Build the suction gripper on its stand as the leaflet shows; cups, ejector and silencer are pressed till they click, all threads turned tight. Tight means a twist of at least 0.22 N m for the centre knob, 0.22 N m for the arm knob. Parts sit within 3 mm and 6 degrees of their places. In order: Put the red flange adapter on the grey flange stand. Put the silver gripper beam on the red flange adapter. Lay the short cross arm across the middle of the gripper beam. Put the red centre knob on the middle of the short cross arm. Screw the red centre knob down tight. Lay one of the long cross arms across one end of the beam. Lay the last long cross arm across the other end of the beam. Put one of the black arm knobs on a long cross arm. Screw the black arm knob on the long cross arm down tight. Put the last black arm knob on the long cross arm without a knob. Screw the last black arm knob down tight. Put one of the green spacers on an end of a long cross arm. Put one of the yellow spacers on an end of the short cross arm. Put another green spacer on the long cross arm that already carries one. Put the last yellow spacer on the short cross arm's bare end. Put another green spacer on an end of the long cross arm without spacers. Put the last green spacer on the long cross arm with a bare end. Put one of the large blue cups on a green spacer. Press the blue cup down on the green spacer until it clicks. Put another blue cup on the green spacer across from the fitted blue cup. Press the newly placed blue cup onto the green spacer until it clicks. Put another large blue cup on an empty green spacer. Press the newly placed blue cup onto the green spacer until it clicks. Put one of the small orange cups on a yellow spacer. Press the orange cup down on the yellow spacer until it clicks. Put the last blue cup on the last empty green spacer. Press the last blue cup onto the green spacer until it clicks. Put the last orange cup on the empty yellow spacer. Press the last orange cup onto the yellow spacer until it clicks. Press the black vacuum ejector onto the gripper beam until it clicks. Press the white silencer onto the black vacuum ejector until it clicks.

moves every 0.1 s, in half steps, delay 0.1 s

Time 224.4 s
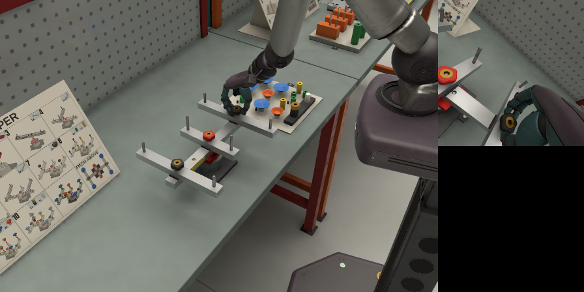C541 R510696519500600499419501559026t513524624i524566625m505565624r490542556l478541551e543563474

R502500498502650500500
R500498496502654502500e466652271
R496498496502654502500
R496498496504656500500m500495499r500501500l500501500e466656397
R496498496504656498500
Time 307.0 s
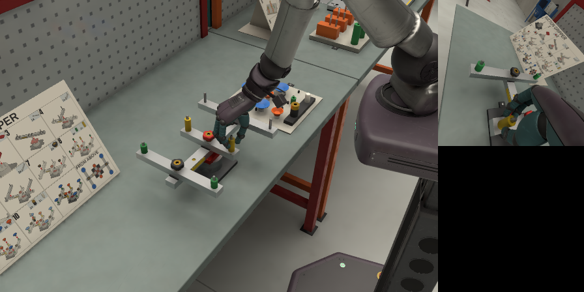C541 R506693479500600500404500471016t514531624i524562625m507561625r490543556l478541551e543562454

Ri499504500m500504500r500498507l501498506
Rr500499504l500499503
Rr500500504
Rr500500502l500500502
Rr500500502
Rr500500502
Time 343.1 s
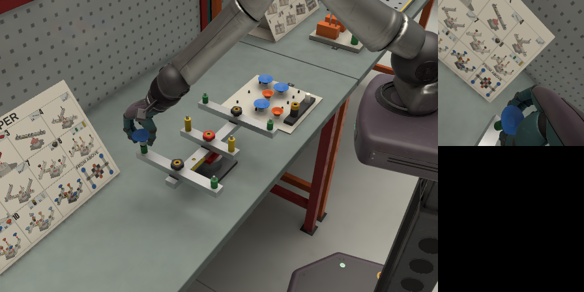C541 R447690478503600502412501547023t516524623i524565624m506559625r490543556l478542550e533574465

R504504502
R504508502t500511498i499495499m500495498
Rt500504500i500498500m500498500
Rt500499500i500501500m500501500
Rt500497500i500503500m500503500
Rt500496500i500505500m500505500
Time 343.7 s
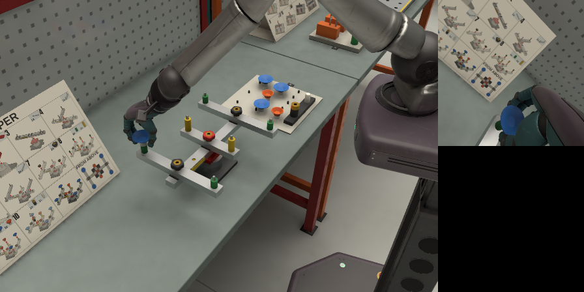C541 R447691478503600502412501547025t516522624i524567625m506560625r490543556l478542550e532574464

Rt500483501i500518501m500525500r500498504l500498504
R502498500t500482500i500518500r500499503l500499503
Rt500490500i500512500m500518500r500498507l501498506
Rt499499500r500499504l501499503
Rl500500502
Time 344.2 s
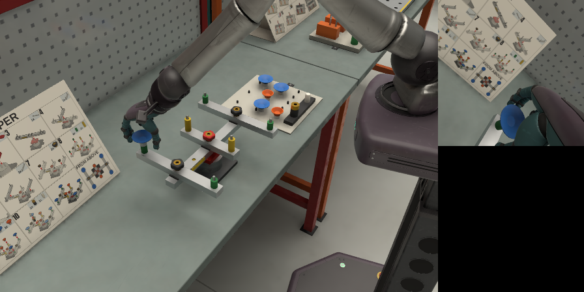C541 R447691478503600502412501548064t516505624i524585625m506584625r490541560l478540554e532574464

Rr500500502l500500502
Rr500500502
Rr500500502
Rr500500502l500500502
Rr500500502
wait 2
R502478500498500504500
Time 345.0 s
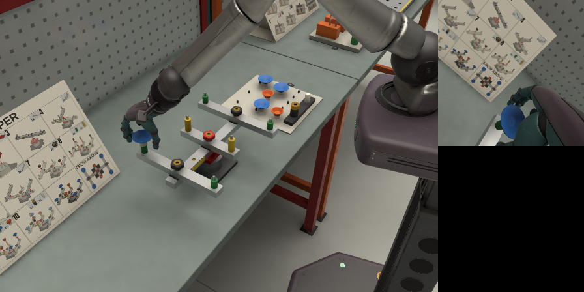C541 R447691478503600502412501547063t515508624i524586625m506586625r490540566l478540559e532574464

R502458500496500506500
R500446502496500506500
R496448506
R470464522
R445482534
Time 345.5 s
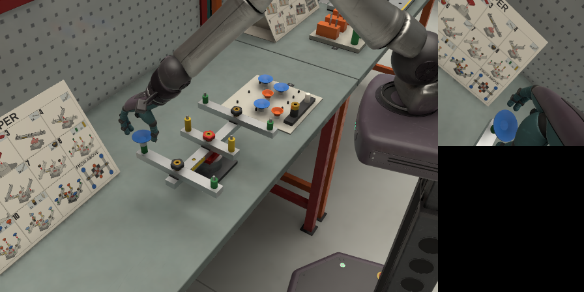C541 R446684478500600500412500547063t515508624i524586625m506586625r490540566l478540559e535570466

R447502532
R466516521
R487518509
R498518504
R498518504
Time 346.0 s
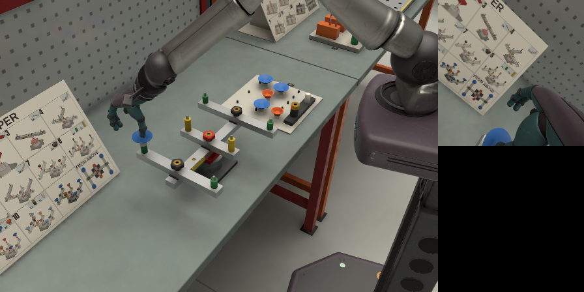C541 R438685482500600500412500547063t515508624i524586625m506586625r490540566l478540559e532575472

R498524504
R500522500
R504522498t501502500
R508522499
R510518501t502504500
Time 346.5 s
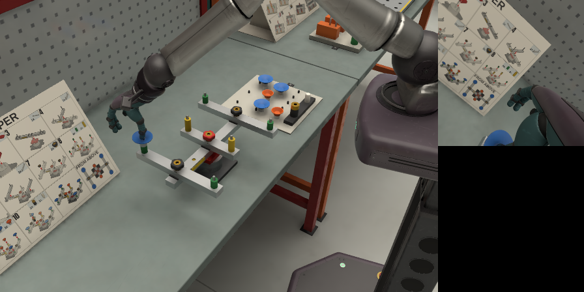C541 R438686482501600499412501547065t514505624i524585625m506586625r490540566l478540559e531578473

R510518505t502504501
R508514507502500502500t502504501
R506498504t502504501
R508482501e508486495
R519472491e517472487
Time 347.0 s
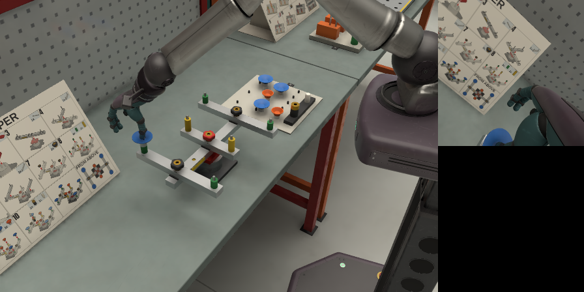C541 R438686483501600499412502547063t516507624i524585625m506586625r490540566l478540559e531578474

R531466484
R548478476t499499500
R554496474t499504500i500494500m500495500
R544522479
R527536488m500495500
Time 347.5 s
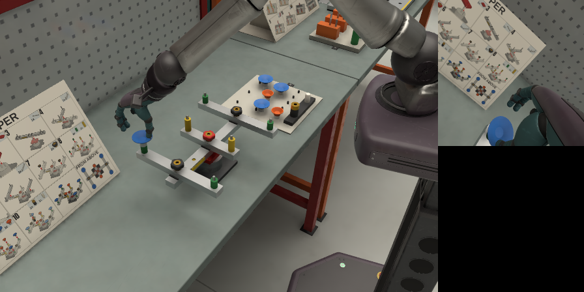C541 R445683479500600500412500547057t515511625i524583625m506583625r490540566l478540559e535571469

R512532495t500503500i500495500m500495500
Rt500499500i500495500m500495500
R504508502i500495500m500495500
Ri500495500m500495500
R504500500i500496500m500495500
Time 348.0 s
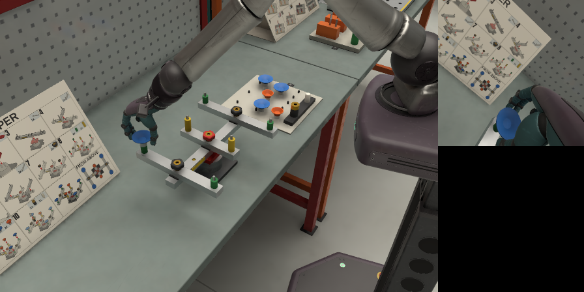C541 R447688478500600500412500547048t515513625i524576625m506576625r490540566l478540559e534572465

Ri500501500m500495500
Rm500495500
Rm500494500
Rt500503499i499498500m500499499
Rt500508499i499495499m500497498r500500498l501500499
R504494500t500513498i499493499m500495497r500500497l501500497
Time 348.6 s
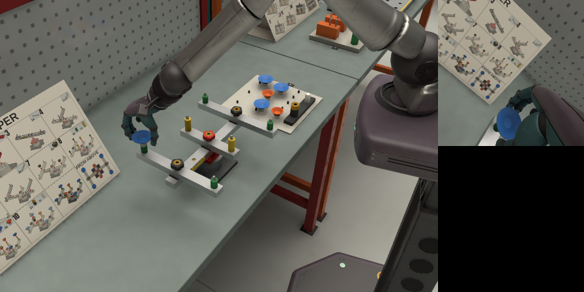C541 R447688478500600500412500547045t515513625i524575625m506570626r490540566l478540559e534572464

R504492500t501513498i499493499m500494498
Rt501513498i499492499m500492498r500500497
R502490502i499491499m499491498r500500497l501500498
Rl501501498
Rr500500497l500501498
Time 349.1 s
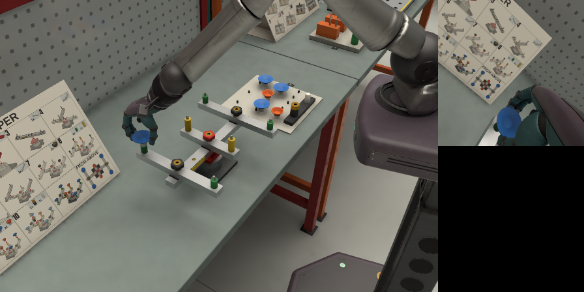C541 R447688478500600500412500547038t515518624i523573625m507569625r490540562l479540556e534572465

Rl500500498
Rt500513498r500501497l500500498
Rt500510499i500494499m500495498r500500498
Rt500503500i500498500m500498500r500500501l500501500
Rt500499500i500501500m500501500l500500501
R504492500t500497500i500503500m500503500
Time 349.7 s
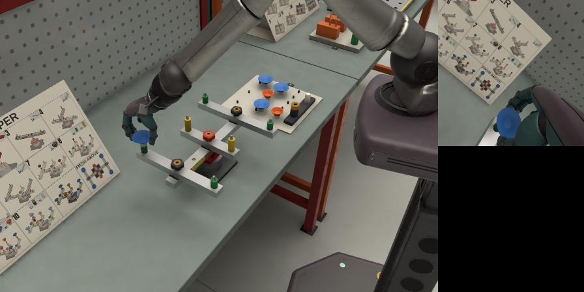C541 R447688478500600500412500547038t515517624i524572625m506569625r491541558l479540553e534572465

Rt500496500i500505500m500505500l500500501
Rt500488500i499513500m500518499r500500502l500500502
Ri499514499m500518498r500499503
Rt500496500i500508499
Rt500502500i500501500m500502500r500500502l500500502
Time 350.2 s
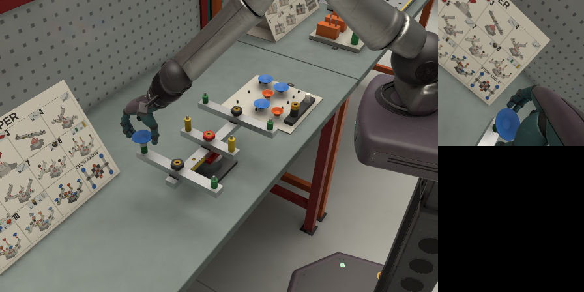C541 R447687478500600500412500547059t515508624i523583626m506581626r491540561l478540555e534572465

Rm500497500r500500502
Ri500498500
Rm500498500r500500502l500500502
Rr499501502l501499502
hold
Rl500499501
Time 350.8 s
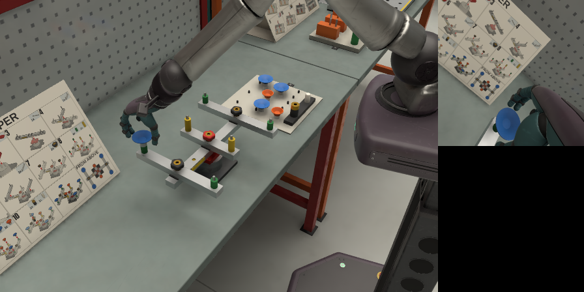C541 R447687478500600500412500547063t515508624i523586625m506586625r491540565l478540558e534572465

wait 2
R504470502
R509444509500502500500l501500500
R527436534500512500500
R551446562500522500500t500499500i500502500m500501500
R572468586500532500500e536460507
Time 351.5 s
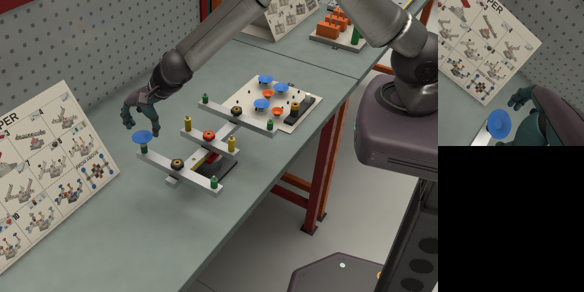C541 R449680480500600500413500550063t515508624i523586625m506586625r490540566l479539559e537568467

R584484603500540500500e530466504
R591496613500544500500
R595504618500544500500
R595508618500544500500
R595512618500544500500
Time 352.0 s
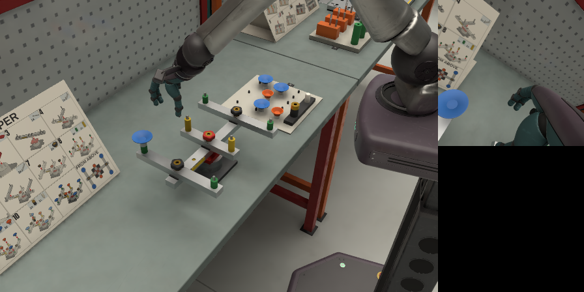C541 R465678501500600500430500571065t515507624i523587625m506587625r490540566l479539559e543561467

R595512618500546500500
R595514618500546500500e500502520
R595516616500546500500e498506528
R593520616500544500500
R595522616500544500500
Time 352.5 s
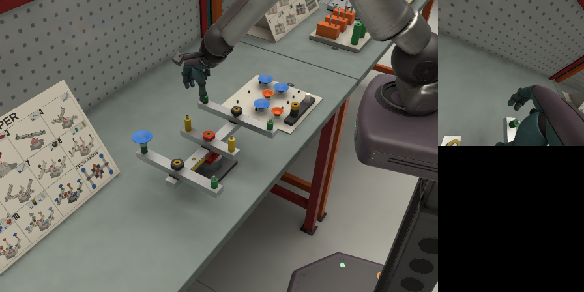C541 R483681523499600500455500589065t515507624i523587625m506587625r490540566l479539559e544560469

R593524616500544500500
R595526616500544498500
R593526616500544498500
R593528616500544500500e491526561
R593530614502544500500e493530568
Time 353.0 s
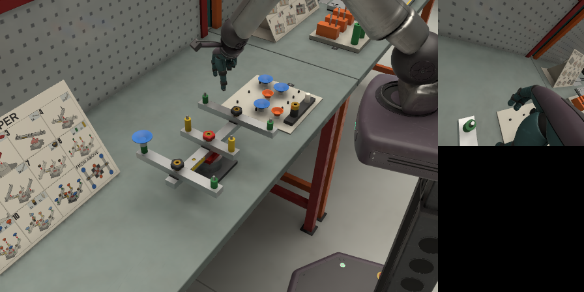C541 R501686546500600499483501599065t515507624i523587625m506587625r490540566l479539559e543563477

R593532614502544500500e496534574
R591534613500544500500e498538578
R591536613500544500500e502542582
R591540613500542500500e503546585
R592544611500542500500e507552589
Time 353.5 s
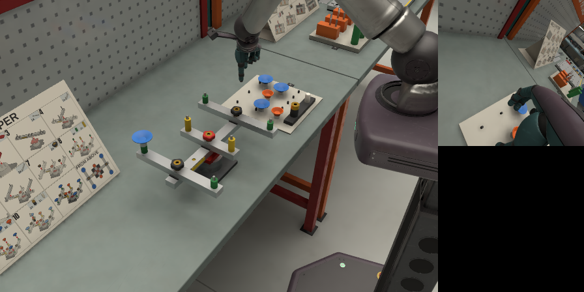C541 R518693569499600499513501599065t515507624i523587625m506587625r490540566l479539559e542570492

R590548609500542500500e511558589
R586556605502542500500e515566591
R583564599502538500500e515574587
R568572580502532500500
R550572558500522500500
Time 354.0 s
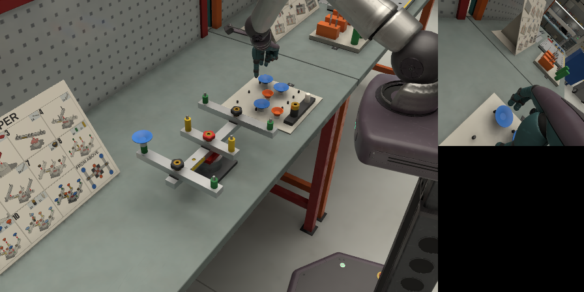C541 R535704590500600500540500592065t515507624i523587625m506587625r490540566l479539559e544581510

R528554532500514500500
R515530513
R506512502
hold
hold
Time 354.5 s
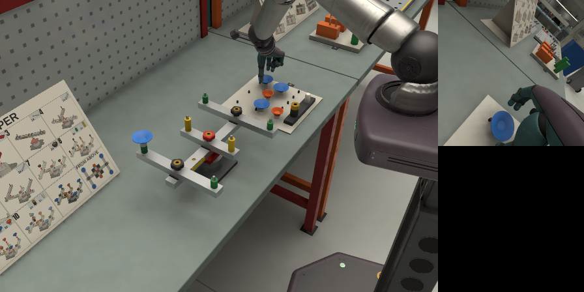C541 R540712595500600500547501588065t515507624i523587625m506587625r490540566l479539559e545591517

hold
hold
hold
R500498498
hold
R500498496
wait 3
R502518500
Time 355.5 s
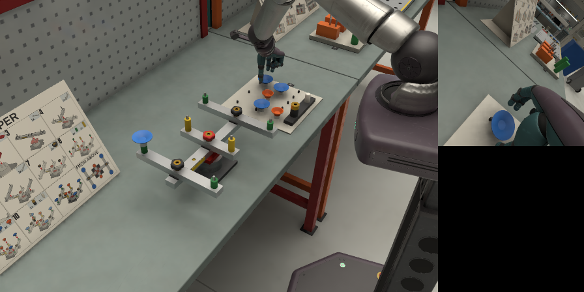C541 R540713595500600500547500588065t515507624i523587625m506587625r490540566l479539559e545591517

R502536500
R502548500
R502546500
R502532498
hold
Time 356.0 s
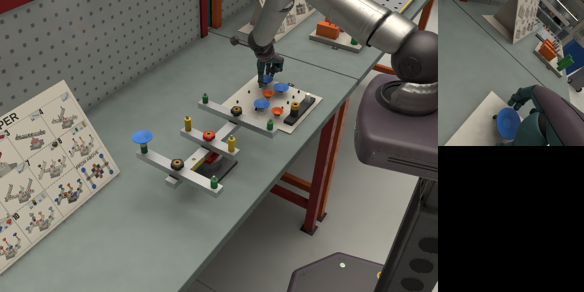C541 R540719595500600500547501588065t515507624i523587625m506587625r490540566l479539559e543597518

hold
Rt500505500i500494500m500495500
hold
Rt500505500i500494500m500495500
Rt500504500i500495500m500495500
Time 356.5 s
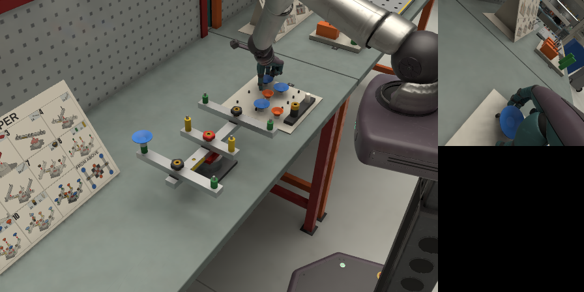C541 R540721595500600500547500588058t515510624i523583625m506583625r490540566l479539559e542599518

Rt500504500i500495500m500495500
Rt500504500i500495500m500495500
Rt500504500i500495500m500495500
Rt500504500i500496500m500495500
Rt500504500i500496500m500495500
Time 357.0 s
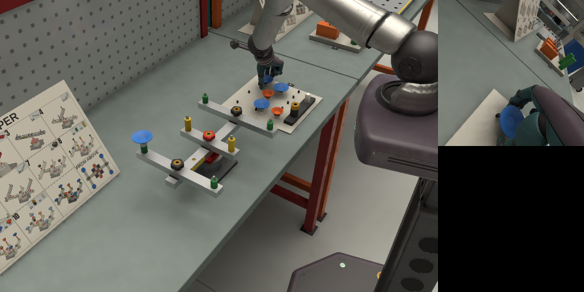C541 R540721595500600500547500588045t515516624i523576625m506576625r490540566l479539559e542599518

Rt500504500i500496500m500495500
Rt500504500i500496500m500495500
Rt500504500i500496500m500495500
Rt500505500i500496500m500495500
Rt500499500i500501500m500495500
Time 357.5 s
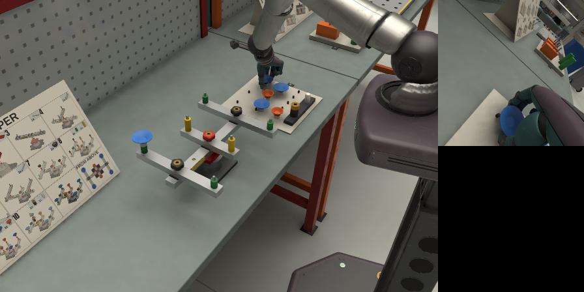C541 R540721595500600500547500588033t515521625i523570625m506568625r490540566l479539559e542599518

Rm500495500
Rm500495500
Rm500495500
Rm500498500
Rt500512498i500496499m500497498r500500499l500500499
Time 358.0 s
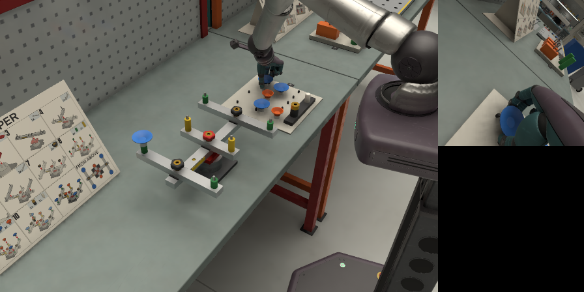C541 R540721595500600500547500588032t515519625i523571625m506561625r490540566l479539559e542599518

Rt501522495i499492498m500494496r500500497l500500497
Rt502528492i499488497m500489494
Rt501522494m500488495r500500497
Ri499489498m499487495r500500497l501501498
Rt500515497i499492499m499488496l501501498
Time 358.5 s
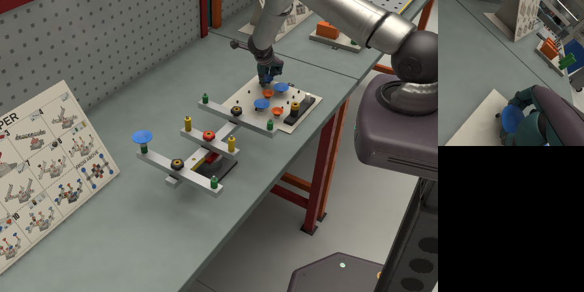C541 R540721595500600500547500588021t516528623i524568624m507561624r490540563l479539557e542599518

Rt500511498i499494499m499491497r500500497l501501498
Rr500501497l500500498
Rt501513497l500500498
R500496496r500501497l500500498
R499474490498496498500
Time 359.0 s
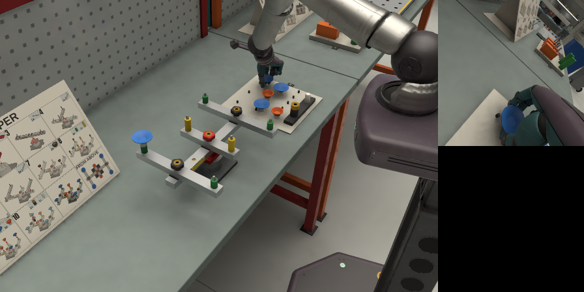C541 R540721595500600500547500588023t516526623i524567624m506561625r490541559l479540553e542599518

R494450475496488496500
R482428442495472492500t500513497r500501499l500501499
R471420405491456487500
R462422377489442485500e495398415
R457426360487434487500r500501499e503396410
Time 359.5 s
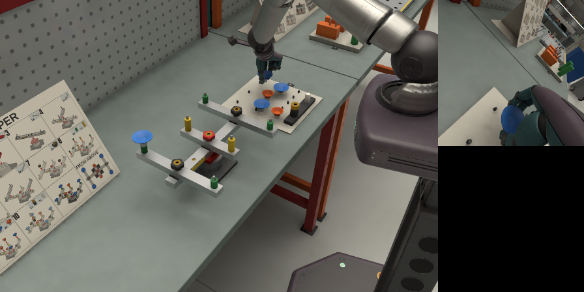C541 R538712588504600497536501593023t516526623i524567624m506561625r490542557l478541552e542589512

R455432352487430489500t500515497m500491496e509400408
R456434348487430493500t501517496i499493499m500489496
R456438344484428495500t501520495i499491498m500488495
R456442344484428497500t501521494
R456444344484428499500
